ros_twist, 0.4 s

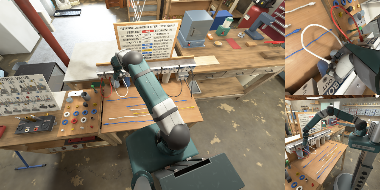R 686 118 200, 18 -56 -81, 11 83 -55, 2, tips 19 34 107, 18 57 109, 7 45 62. Base. Head -18 58. Camera 5 152 980, 50 -16 -85, -31 -95 0

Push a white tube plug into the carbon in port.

twist: {linear: {x: 0.004, y: -0.001, z: 0.002}, angular: {x: 0.00, y: 0.00, z: 0.00}}
gripper: {position: 0.000}
thumb: {thumb_x: 0.000, thumb_y: 0.000, thumb_z: 0.000}
index: {index_x: 0.000, index_y: 0.000, index_z: 0.000}
middle: {middle_x: 0.000, middle_y: 0.000, middle_z: 0.003}
cmd_vel: {linear: {x: 0.000, y: 0.000}, angular: {z: 0.000}}
head: {pan: 0.00, tilt: 0.00}
